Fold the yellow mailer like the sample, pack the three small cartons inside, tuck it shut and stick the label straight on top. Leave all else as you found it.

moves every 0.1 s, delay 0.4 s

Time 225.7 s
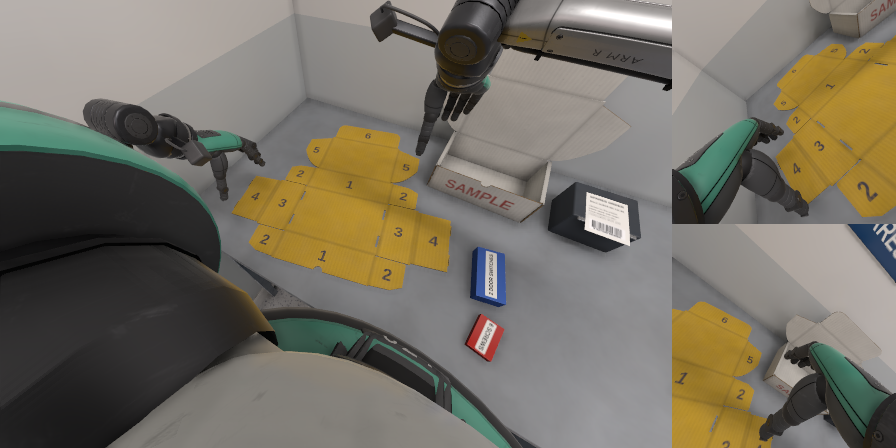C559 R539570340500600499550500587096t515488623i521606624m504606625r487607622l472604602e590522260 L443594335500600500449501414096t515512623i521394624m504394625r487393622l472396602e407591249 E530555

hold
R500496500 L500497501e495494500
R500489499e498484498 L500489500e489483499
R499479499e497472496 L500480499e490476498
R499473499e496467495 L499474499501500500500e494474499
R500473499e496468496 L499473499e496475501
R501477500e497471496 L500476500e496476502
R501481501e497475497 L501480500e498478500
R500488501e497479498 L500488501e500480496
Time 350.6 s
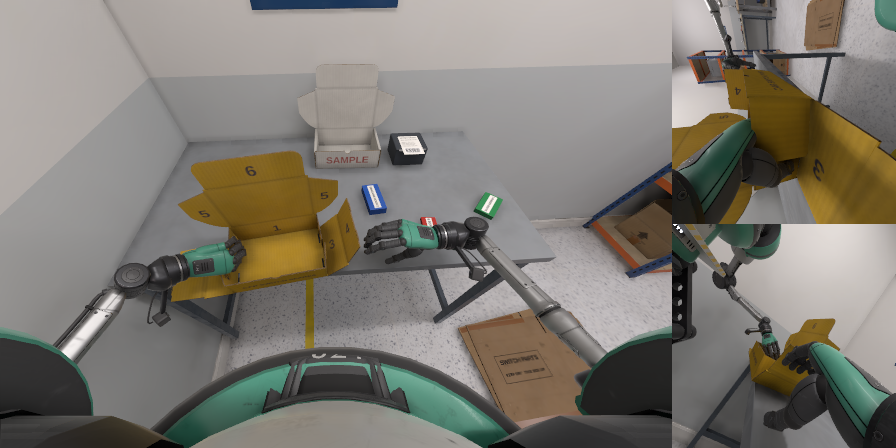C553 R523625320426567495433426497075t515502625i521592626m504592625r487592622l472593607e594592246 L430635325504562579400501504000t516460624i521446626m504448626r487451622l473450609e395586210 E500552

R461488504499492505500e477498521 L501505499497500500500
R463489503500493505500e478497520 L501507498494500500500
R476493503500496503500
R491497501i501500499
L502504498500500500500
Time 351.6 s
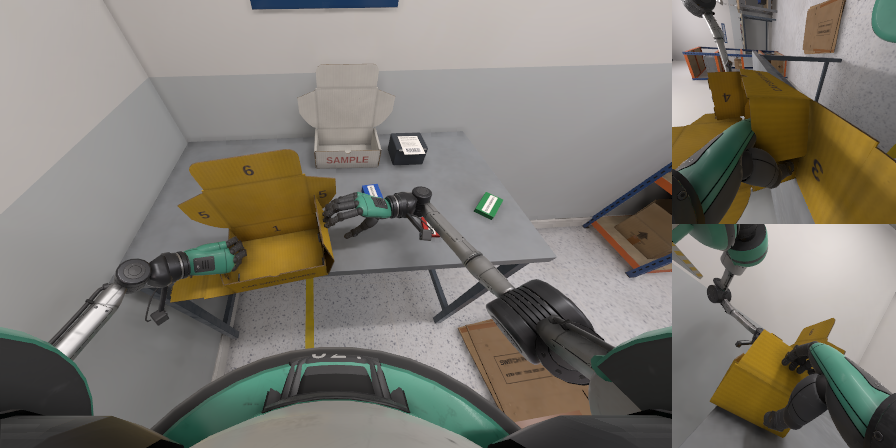C553 R499618332422559481442419487074t515502625i521591625m504591625r487592622l472593607e572592271 L430636325503567574400501504000t515461624i521446626m504449626r487451622l473449609e393585212 E500552

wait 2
R490500496500501500500 L500503499503500500500t501480492i500510496m500504498
R481501491501502499500m499501501 L500502500505500500500t504467483i499518492m500508496r501503499
R475503490501502496500 Lt506457472i498525487m501512493r501505498l500501500
R476505493502502493500m499501500 Lt506459473
R479508497503501490500 L500503500r501506497
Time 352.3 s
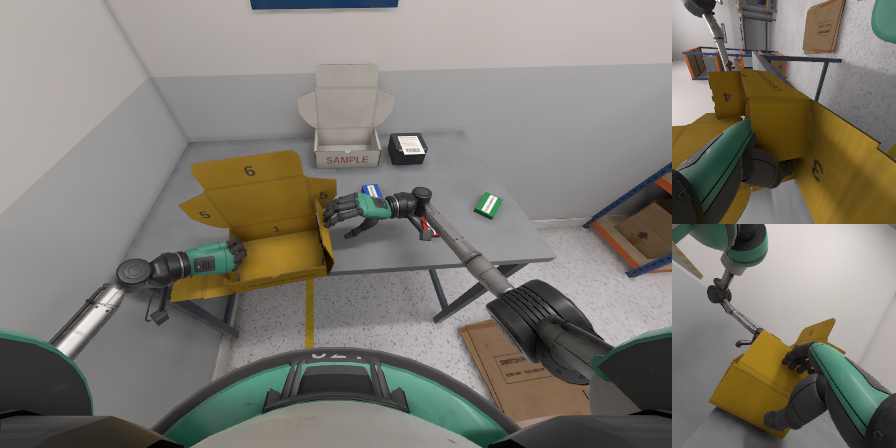C553 R499618332421559481442419487075t515502625i521592625m504591625r487592622l472593607e572592271 L430636325503567574400501504000t515461624i521446626m504449626r487451622l473449609e393585212 E500552

R482510499503501487500t500502500i500496501m501499500r500497500l500497501 Lt505460474m500512494l500501500
R485511500503500485500t500504500m501499500r500496500 Lt504460474i498527486
R488510500503500485500t501516500i499490500m501495500r500494500l500495502
R491510502504501485500t502530497i499484499m500491499 Lm498511494l500501500
R493509503505502486500t503544489i499475496m500485498 L500503499501501499500
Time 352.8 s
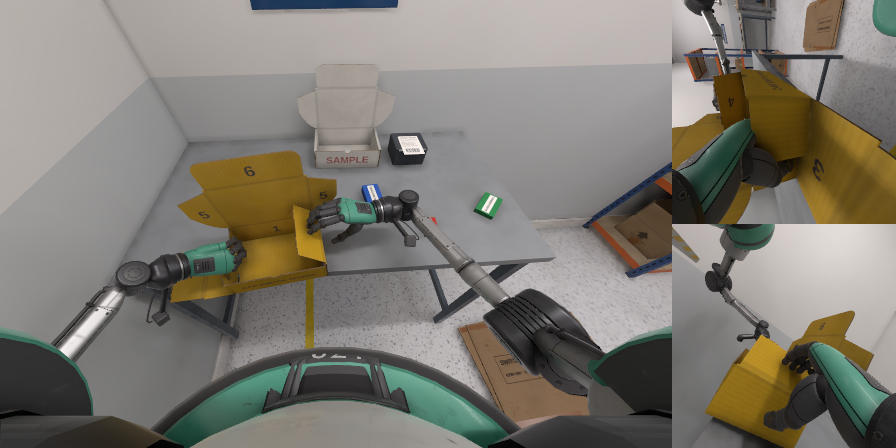C553 R489621328426566485435425487075t515502625i521592625m503592625r487592622l472593607e571594268 L430635325503564576400500503000t517458623i521446626m506448626r487452622l473450609e394585211 E500552

R496508504507503488500t499491500i500502500m500498500
R495506503510504490500t498484501i501504500m500499501r500495500l500495500 Lm501511493l501501500
R496505503512504491500t498480501i501507501
R498506503512504491500t499498500m500501500r500498500l500500499e511497499
R499505504511504491500t501513499i500495500m500499500r500495500l500497500 Lt503460474m503512493
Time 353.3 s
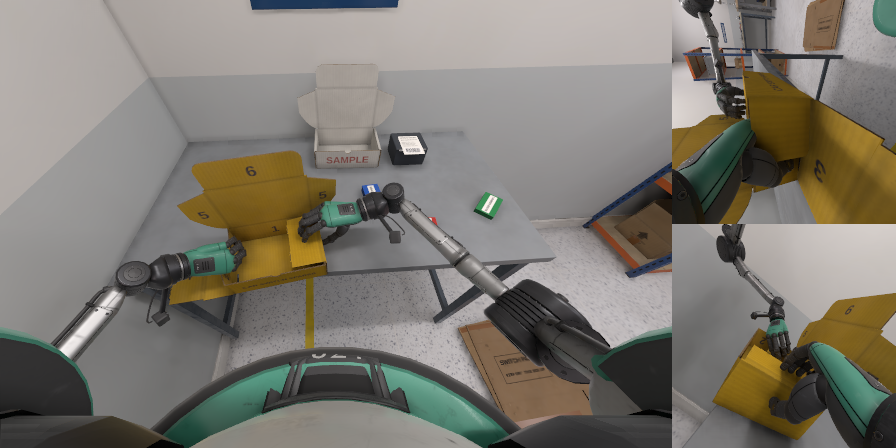C553 R484627329446583491418445483039t517526623i521577625m504582624r488586622l472588609e572592271 L430636325503565576400500503000t517458623i521445626m504449626r487453622l472451609e394585211 E500552

R500505505511504491500i499494500r500495500l500495500
R500505505512504490500m500498500 Lm504513492
R500505504512503490500i499495500r500498500
R500504504512503491500t500502500i500495500m500498500r500498500l500498500
R500503504512502491500t500502500i500495500
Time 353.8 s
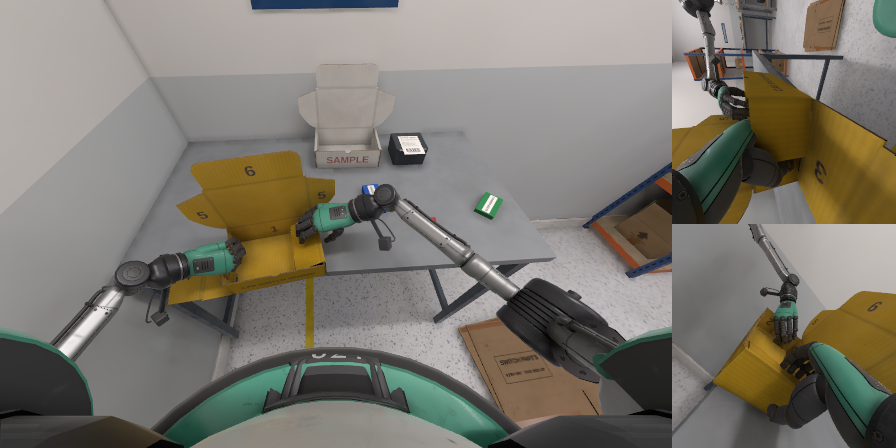C553 R483629331460591511409463480053t515515624i522584625m504583625r488581622l473584609e577591271 L430636325503565576400501503000t517458623i521446626m501450625r487453622l473452609e394585211 E500552

R501504503513502491500i500494500m500498500r500498500l500498500
R501505503515502492500t500502500m500498500
R503507503517502493500t500502500i500494500m500498500r500498500l500498500
R504508504518501494500t500503500i500495499m500498500r500498500l500498500
R503508504519501497500t500503500i500494499m500498500r500498500l500498500 Lt502460474i498528485m503513493r501503499
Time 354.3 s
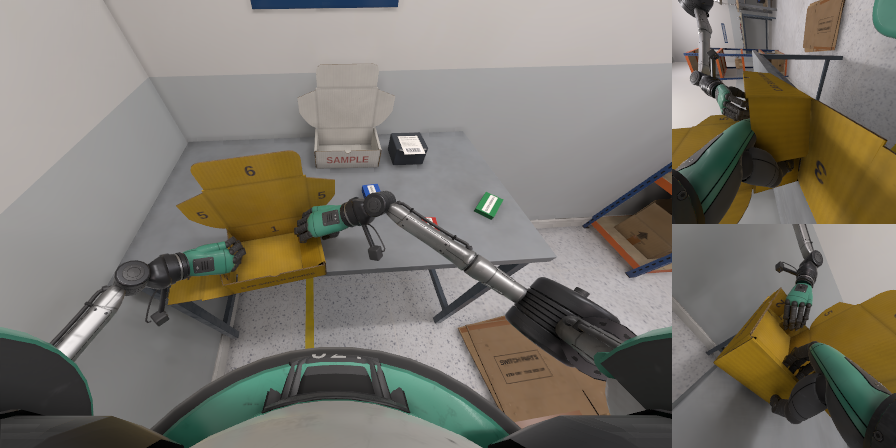C553 R483631334476592532404482480041t516525623i521581626m504580625r488576622l473578609e579590271 L430635325503565576400500503000t517458623i521446626m502450625r487453622l473452609e394585211 E500552

R502507503519500500500t500504499i500494499m500497499r500498500l500498500 L502503500
R501504501513500501500t500505499i499493500m500497500r500498500l500498500
Rt500505499
R501501502t500505499i500492499m500498500r500498500l500498500
R501500503t500506499i500491499m500497500r500498500l500498500
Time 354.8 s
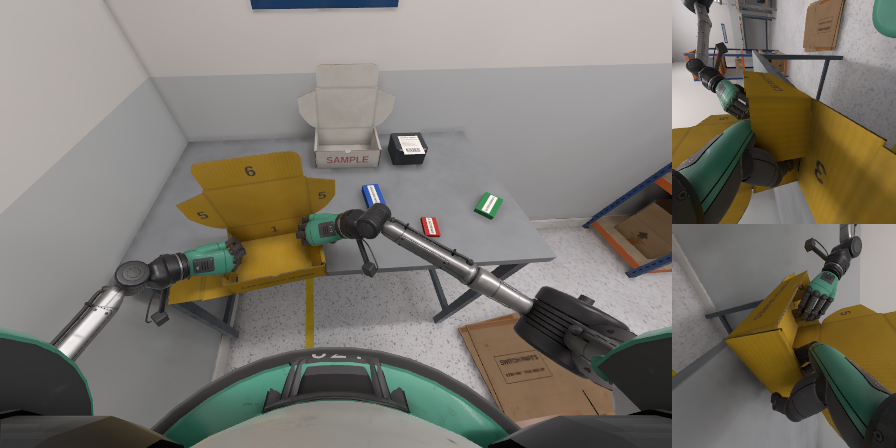C553 R485634337487580558402499480034t516528623i521577625m504577625r488573622l473575609e581591266 L430635325503565576400500503000t517458623i521446626m502450625r487453622l473452609e394585211 E500552

Rt500506498i500490498m500497499r500498500l500498500
R502499502t500506498i500490498m500497499r500498500l500498500 Lt501460474i498528485m503513492r501504498l499501500
Rt500507498i500489498m500496499r500498500l500498500
Rt500507498i500488498
Rt500508497
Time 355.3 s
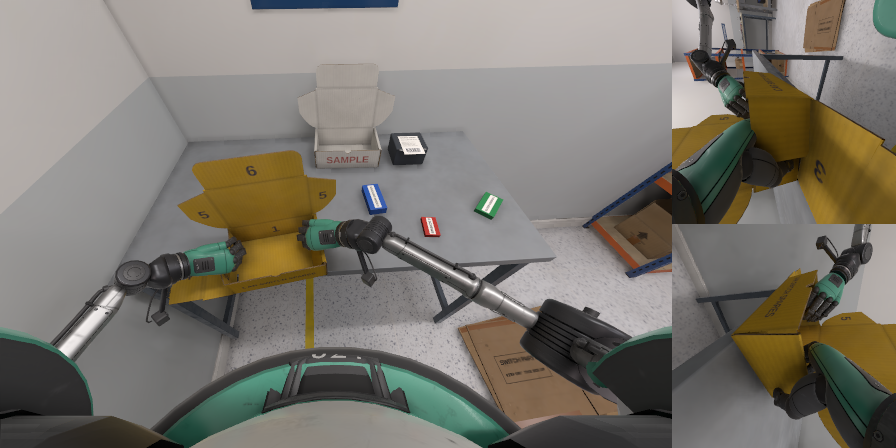C553 R485634337486573567402500479023t516536622i521574625m504573625r488570622l473572609e582592263 L430636325503565576400501503000t517458623i521446626m502450626r487452622l473452609e394585211 E500552

Rt501510497i499487498m500497500r500499500l500499500
Rt501511496
Rt501512496i499486497m500496499
Rt501514495i500484497m500495499r500498500l499499500
hold
Rt501516494i499483497m500494499r500496499l500498500
Rt501518493i499482496m500494498r500496499
Rt502519492i499481495m500493498r500496499
Rt502520491l500499500
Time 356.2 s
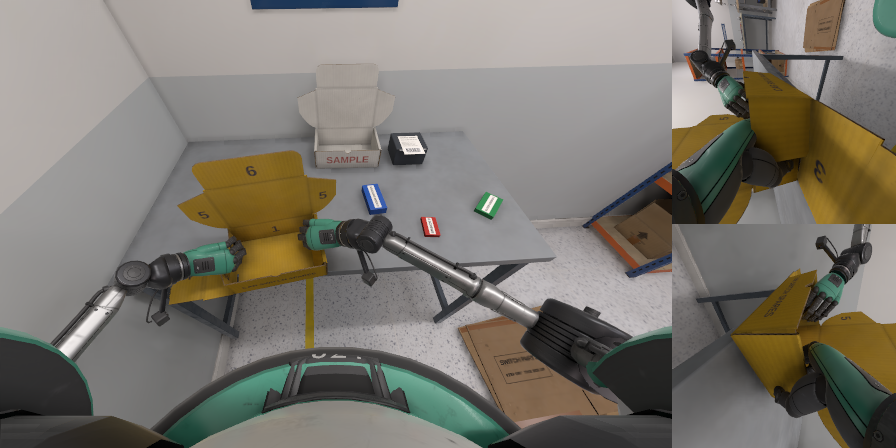C553 R485634337486573567402500479019t516537622i521573626m504570625r488567622l472569609e583592263 L430635325503565576400501503000t516458623i521446626m503450626r487452622l472452609e394585211 E500552

Rt502521491i499480495m500493498r500496499 Lr502505498l501500499
Rt502522490
Rt502523489i500479494m500492498
Rt503525488i500479494r501496499l500499500
hold
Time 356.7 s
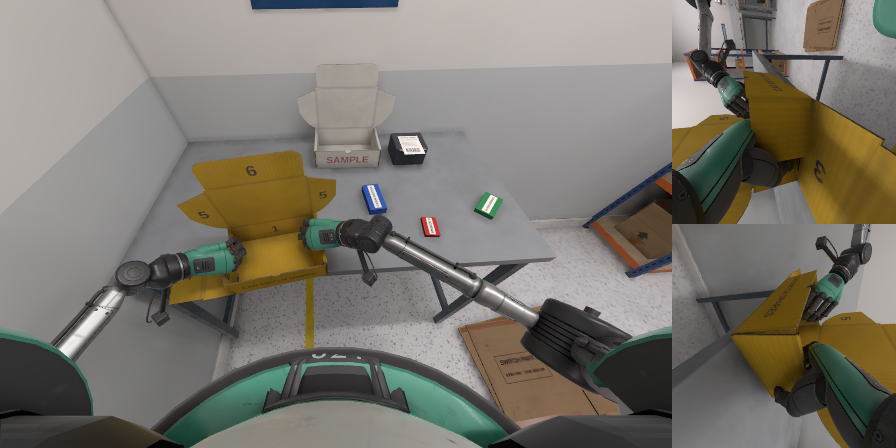C553 R485634337486573567402500479018t516538622i521572626m504570625r487566622l473567609e583592263 L430635325503565576400500503000t516458623i521446626m503450626r487452622l472452609e394585211 E500552

Rt503526488i499479494m501492498r501495499
Rt503527487i499480494l500499500
Rt503527486i499480494m501492498l500498500
Rt503528485m500492498r500495498l500498500
Rt503527485i499484494m500493498r500494498l500497500
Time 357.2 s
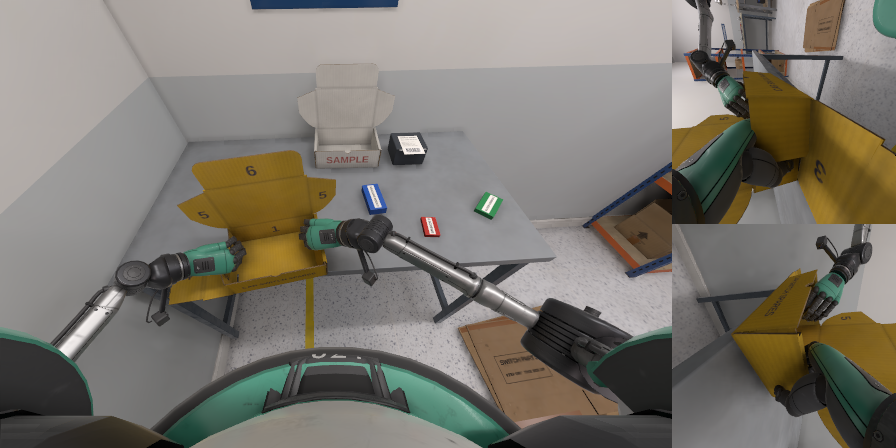C553 R485634337486573567402500479012t516540622i521567625m504567624r488564622l473566609e583592263 L430635325503565576400500503000t517458623i521446626m503450626r487452622l473452609e394585211 E500552

Rt504528484i499483494
Rt504529483m500493497
Rt504531482i500482493m500492497l500497499 Lt500460474l504501500
R498499500t505532481i500481493
Rt505533480
Ll499500499
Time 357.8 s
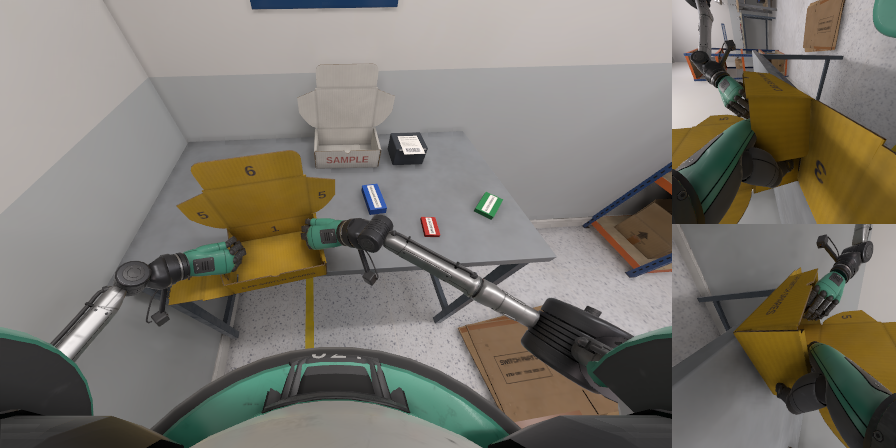C553 R485634337486573567402501479004t516543621i520562624m504563624r487563621l473563609e583592263 L430635325503565576400500503000t517458623i521446626m503450626r487453622l473452608e394585211 E500552

R498499500
hold
R498501500t504530483i498482493 Lt501460474r501505497l499499500
R498506500t502523488i498486495m500495498r501496499l500499500
R498512500t502518491i498489496m500496499
R498517500t502515493i499491497m500497499r500497499
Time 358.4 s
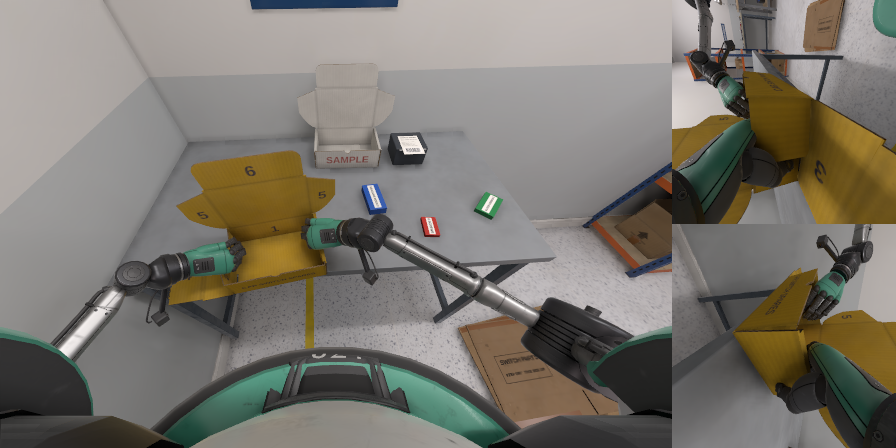C553 R485634337486573567402501479003t516543621i522561625m504562624r487562621l473562609e583592264 L430635325503565576400500503000t516458623i521446626m503450626r487453622l474452608e394585211 E500552

R499519499t502513495i500493498m500498499
R499519499t503511496i500495498l501499500
R500520499t503511496i500493498r500499500
Rt503511497l500499500
R501517500t504511497i500495499
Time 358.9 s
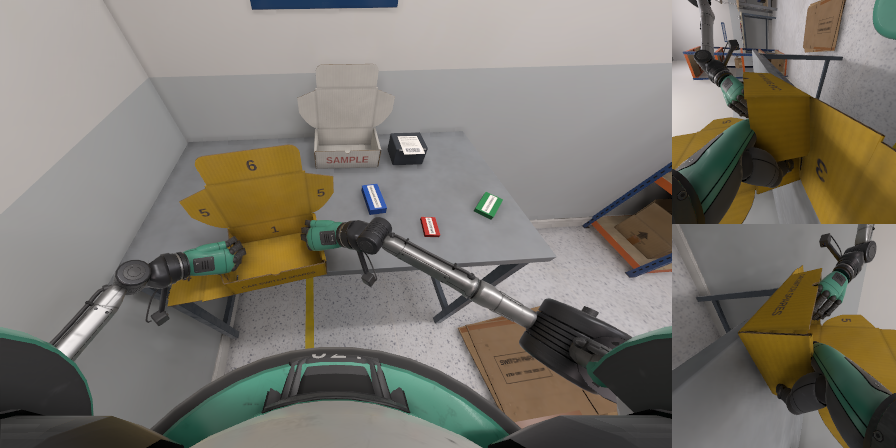C553 R485636338486573567402500479005t514542621i520561625m504562624r488562621l472563609e582592263 L430636325503566575400501503000t517458623i521446626m503450626r487453622l473451608e393585212 E500552

R501517500t504510497
R502517500r500499500l500499500
R502517500
R502518500i500496499
Rr500499500
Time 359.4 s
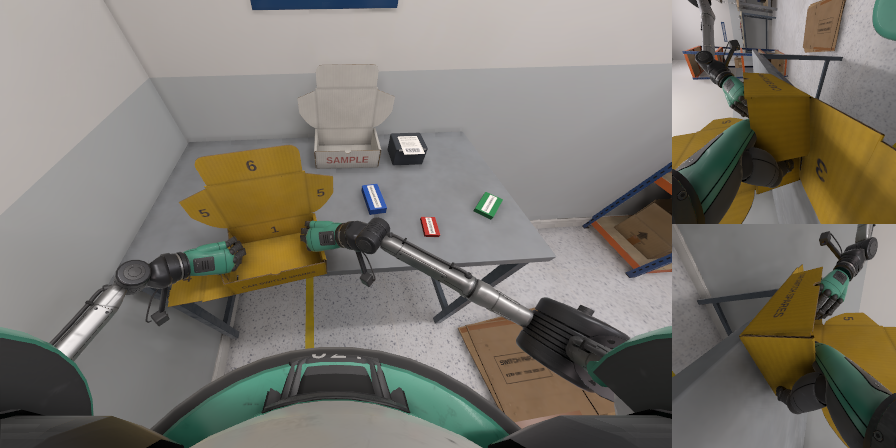C553 R484638338486575565402499480006t512540623i520559624m504561624r487562621l472561609e581593264 L430636325502566575400501503000t517458623i521446626m503450626r487453622l473451608e393585212 E500552

Rt504510497
hold
Rr500499500
Rm500500501
Rr500498500
hold
Ri500497499
Rr500498499
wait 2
R503508500 L501501502
R504501500 L502501503
R511500499503501501500t504512496i500495498m500498499l500499500 L509501504504503500500
R519501496503502501500t504511496 L518501503503504500500
R528502493503503501500 L527501502503506500500
R534503492502504501500l500499500 L532502502502506499500
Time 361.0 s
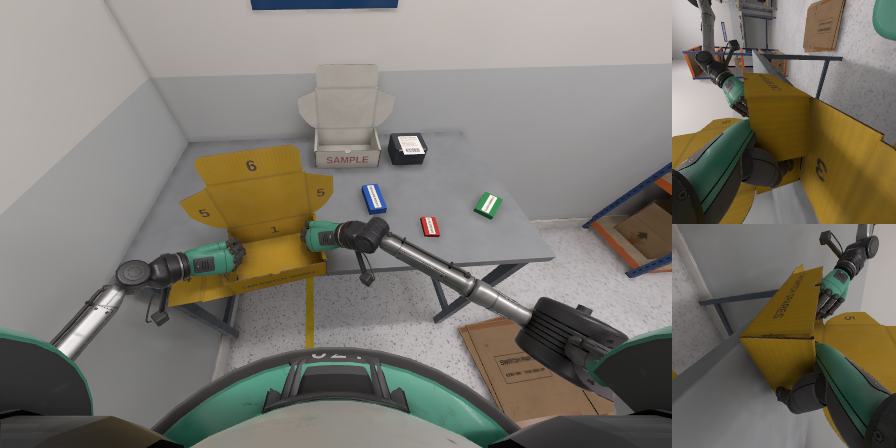C553 R485638338487575564402500480006t512539623i520559624m504561625r487561621l472561609e581593265 L430636325502566575400501503000t517458623i521446626m503450626r487453622l473451608e393585212 E500551

R538503491501506501500t503511496i500495499 L536502503502507499500
R540503491500506500500l500499500 L538502504501507499500
R539503491500505500500 L538502504501507500500
R537503492501505500500t502511496i500494498l501498500 L536502503502507499500
R532503493501505501500 L531502502502506499500
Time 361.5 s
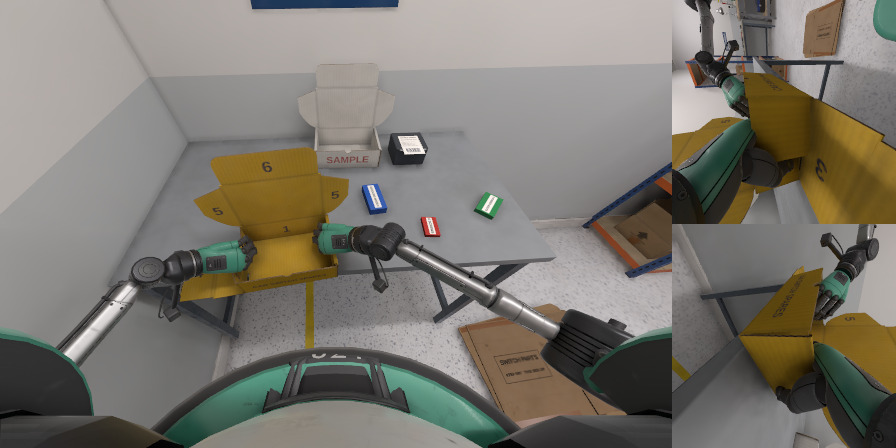C553 R495637335490574567401500485006t513540623i520560624m504561624r487561621l472560609e589591258 L439635326507565576400500509000t517458623i521446626m503450626r487453622l473451608e395587215 E500552

R525503494 L524502502501505499500
R516503497500502500500l500499499 L515503501
hold
hold
hold
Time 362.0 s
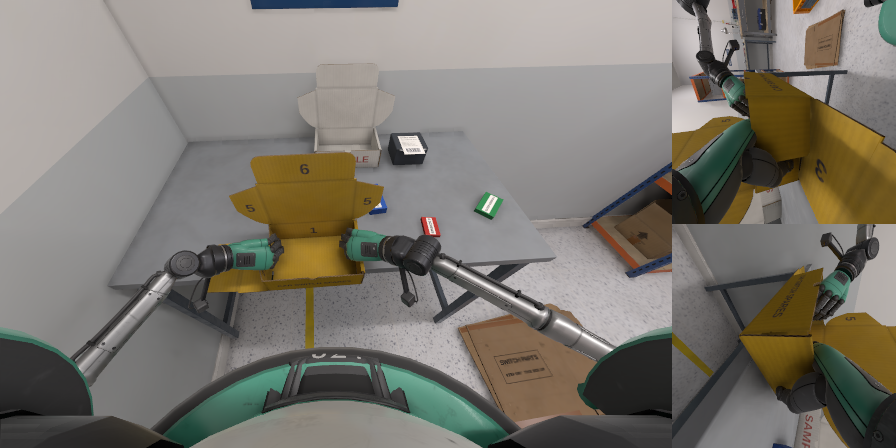C553 R513637330497573568400500496006t513540623i521560625m504561624r487561621l473560610e601586247 L457635327515564575402501519000t517458623i521446626m503450626r487452622l473451608e398591221 E500552

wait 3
L500500500500500500500
hold
L501500501
hold
R501502500 L501501500t499474487i499517493m502508496r501503499
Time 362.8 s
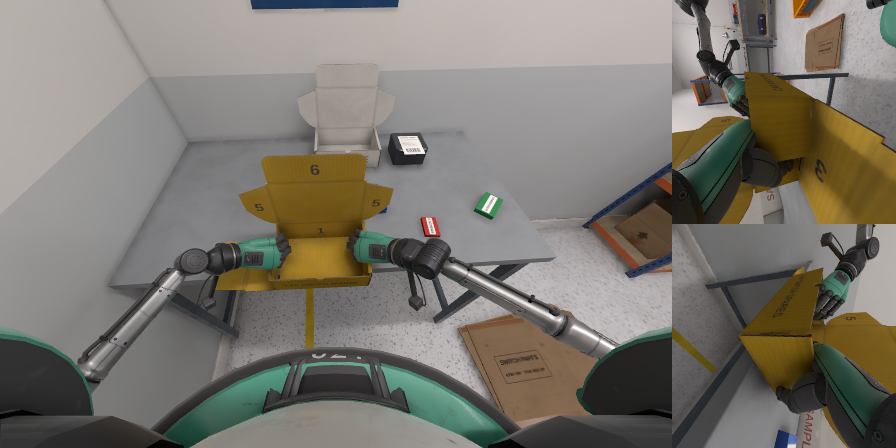C553 R517637330499574568400500498006t513540623i521560625m504561624r487561621l473560609e603584246 L461635328517565575402501521000t516458623i521446626m503450626r487452622l473451608e399592223 E500552

R500501500 L501502500501501499500t500495498i500503499m500501499r500501500
R499500500t501507498i500496499m500499500r500499500l500499500 L501503500502501499500t500501500i500499500m500499500r500499500l500499500
Rt500501500i500499500m500499500r500499500l501500500 Lt500501500i500499500m499499500r500498500l500498500
Rt500499500i500501500m500501500r500501500l500501500 L501503499t499501500i500499500m500498500r500497500l500497500
Rt500499500i500502500m500502500r500502500l500502500 Lt500502500i500498500m500498500r500497500l500497500
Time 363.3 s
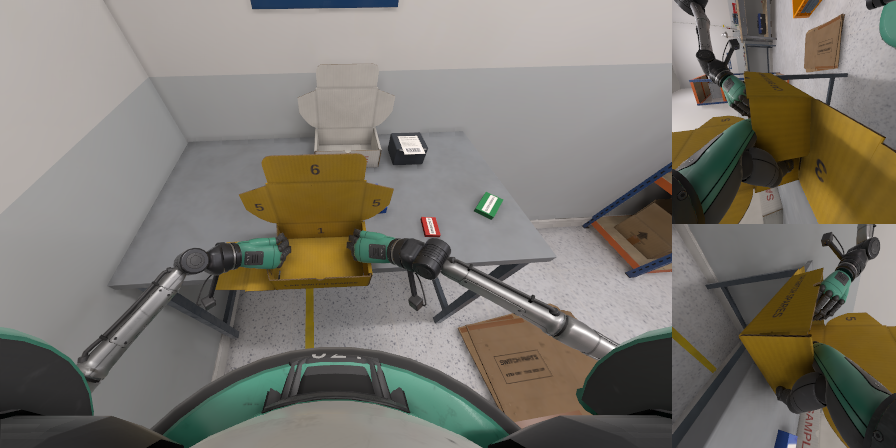C553 R517637330499574568400501498006t513540623i521560625m504561624r487561621l473560609e603584246 L460635328516565574402501521000t517458623i521445626m503449626r487452622l473451608e399592223 E500552

Rt500499500i500503500m500503500r500503500l499503500 Lt499508500i500493499m500490499r500490499l499491500
Rt500498500i500503500m500503500r500503500l500503500 Lt499515500i500489498m501487499r500485499l500489501
Rt501489500i500507500m500508500r500507500l500509500 Lt498520500i500488499m501486499r500482500l500487501
Rt502488500i500507500r500507500l500509500 Lt499513501i500493500m501491500r500489500l500490501
Rm500504501 Lt500502500l499491500
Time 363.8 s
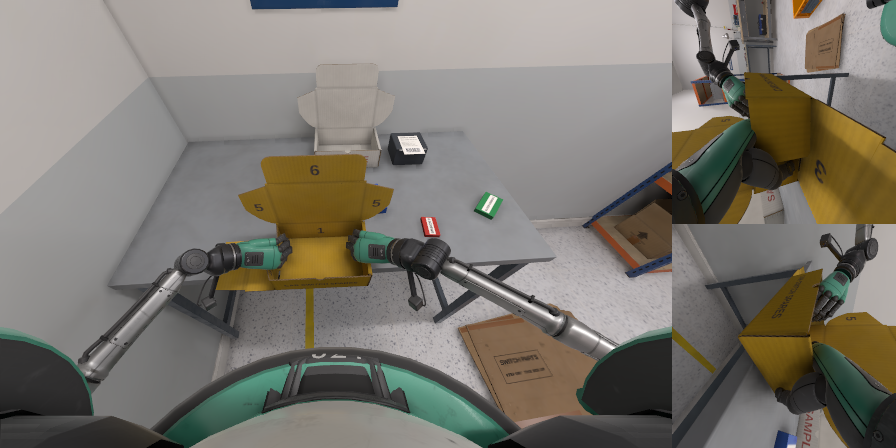C553 R516637329499573568400500498010t512537624i521561625m504562624r487562622l473561609e603584246 L461635328517564575402501522003t517462623i521442626m503446626r487448622l473447608e399592223 E500552

Lt500496500
R500493500498500500500l500501500 L501497500499499500500t500496500
R500474499492500500500 L501487499494494501500
R500457497486500500500t501499501 L502476499489489501500
R499451495484500500500r501500500 L502471499487487501500
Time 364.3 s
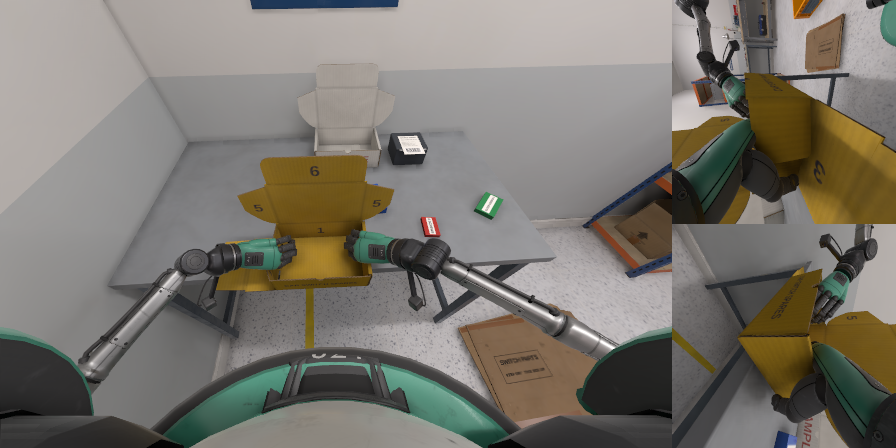C553 R516637329499573568400500498030t514525624i521570625m504570625r487570622l473572609e603584246 L461635328517564575402501522033t515478624i521430625m504430625r487430622l472429609e399592223 E500552

R495459494483500500500 L502470498487487500500
R489473495482501500500 L500471498487488499500
R484486495482501500500 L497474496486489498500
R480495495483501501500 L492479493485493495500e499500508
R479499495483501501500 L487484489485497491500
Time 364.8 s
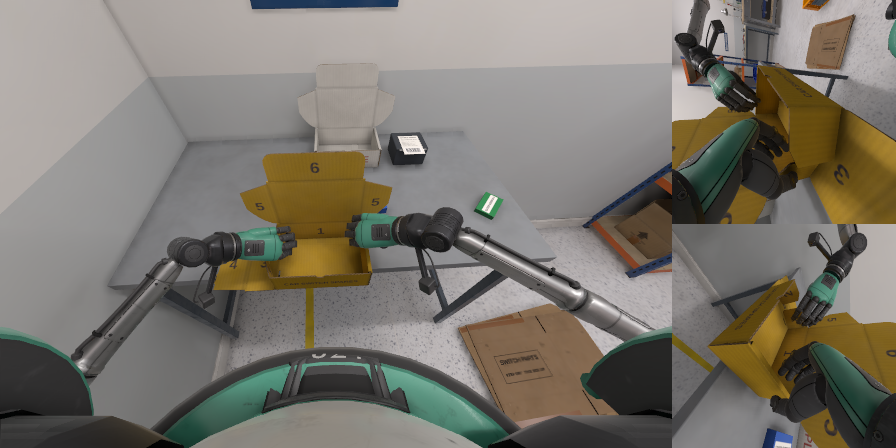C553 R516621327499585553400500498031t515524625i521570625m504570625r487570622l473572609e606579252 L461626327506575566400502508031t515476624i521430625m504430625r487430621l472428609e398592224 E500552

R478501495482502501500 L484489486485500488500
R478501495482502501500 L482492485486501488500
R478501495483502501500 L481494485487502487500
R482507496486501500500 L481495485487502487500
R488523501492501499500 L482494485487502487500
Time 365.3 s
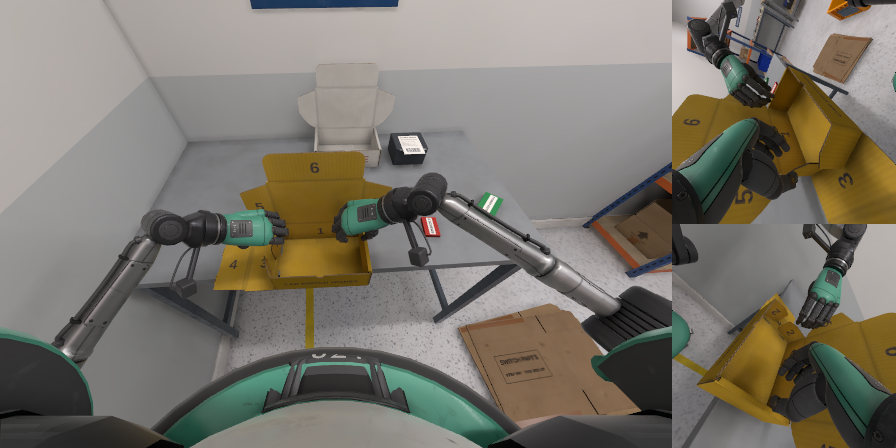C553 R506617323499598521400499500031t515524625i521570625m504570625r488570622l473572609e596582265 L456615321509590543401513494031t515476624i521430625m504430625r487430621l472428609e396591227 E500552

R494536504497500498500 L482494485487502487500
R498540504500500498500 L482495485487502487500
R499535504501500498500 L484496487489502489500
R499528502 L491498493493501494500
R499521501 L497499498
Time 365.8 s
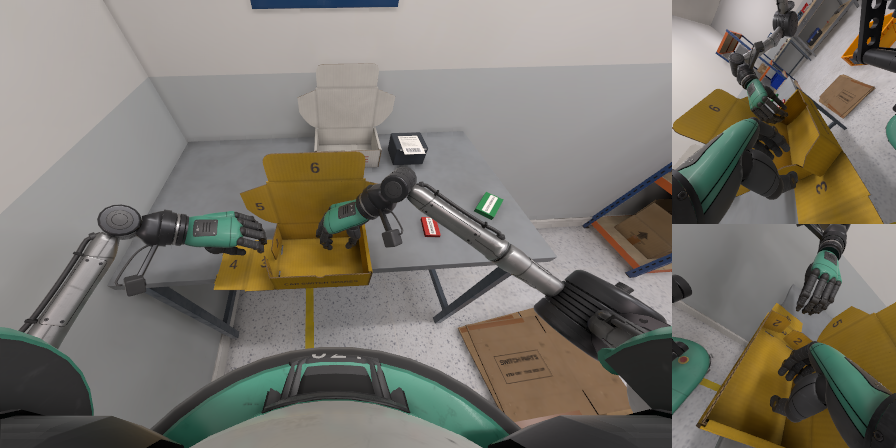C553 R499623322500600502400499503031t515524625i521570625m504570625r488570622l473572609e588584271 L449613313529593523405531493031t515476624i521430625m504430625r487430621l472428609e394589224 E500552

R500518500
R501516500
L501500500
R501507499i500501501
hold
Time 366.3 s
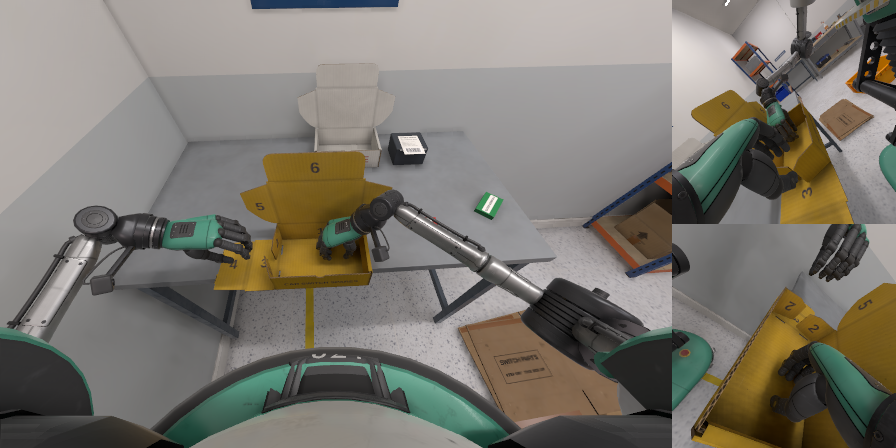C553 R498638323502600502400502502031t515524625i521570625m504570625r488570622l473572609e584588269 L444611309541591510410542490031t515476624i521430625m504430625r487430621l472428609e394588223 E500552

Ri500502501
Rt500501499
Rt500502499
Ri500504501
hold
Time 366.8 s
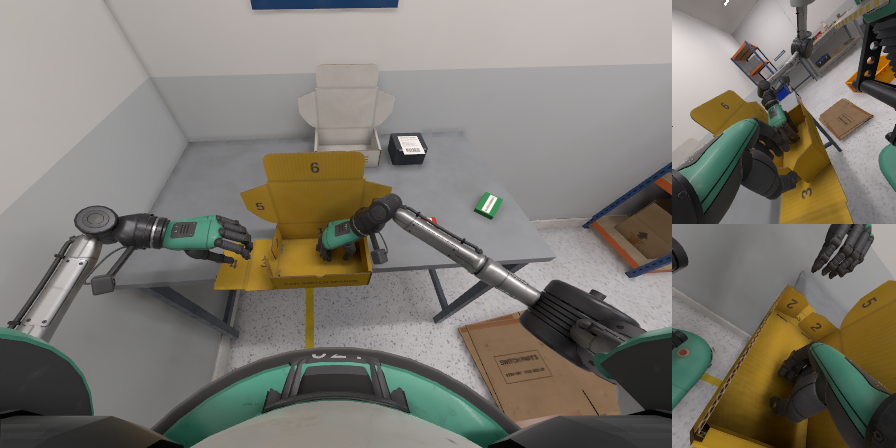C553 R497640324501600503400501502031t515523625i521568625m504569625r488570622l473572609e583589269 L444611309541591510410542490031t515476624i521430625m504430625r487430621l472428609e394588224 E500552

hold
Ri501505501m501501500
L500501501
Ri501506502 L500516503
L500535506
Rt499500501i500506502 L503545509
Ri500507502 L508543510
Rm499500500 L518528512
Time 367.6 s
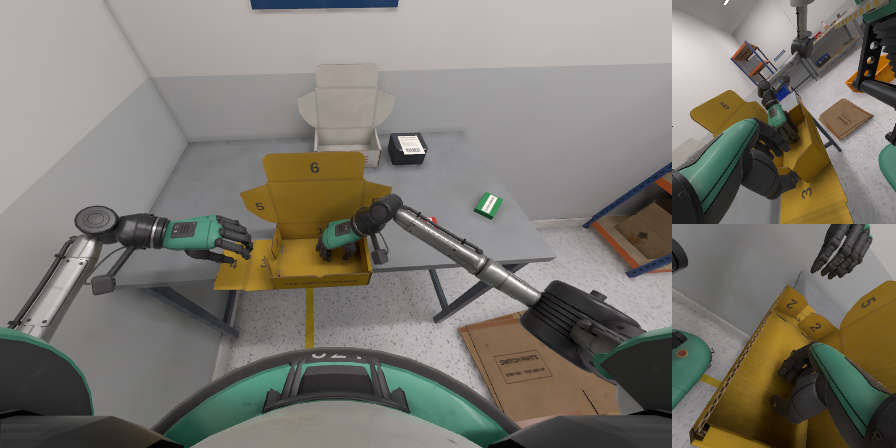C553 R497640324500600503400500502030t515524624i521568625m505570625r488570622l473572609e583589269 L444614309541591511410542490031t515476624i521430625m504430625r487430621l472428609e394589224 E500552

Rt500499500i500508501 L528511513
Ri501509501 L535501507
L536500498
L533500487
Rt500498500i500509502 L529501479
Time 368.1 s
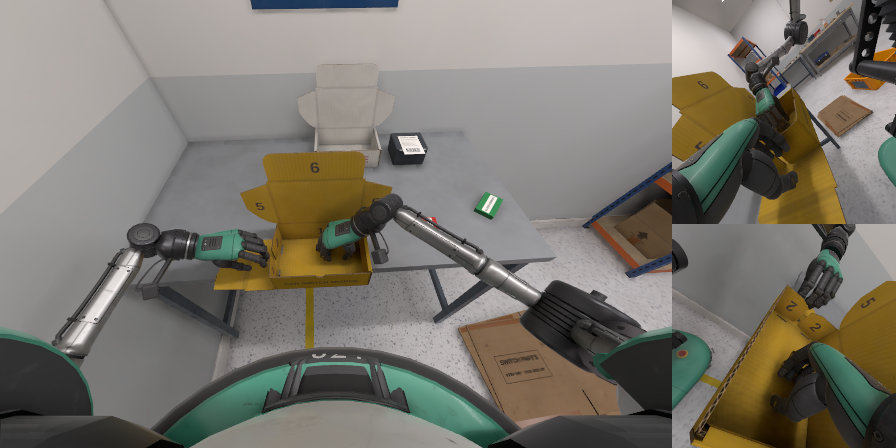C553 R497640324500600503400500502029t515525625i521568625m504570625r488570622l473572609e583589269 L451630314541591510410542490031t515476624i521430625m504430625r487430621l472428609e400594229 E500552

L518500482
Ri500510502 L508500491i501499500
hold
hold
Rt500501500
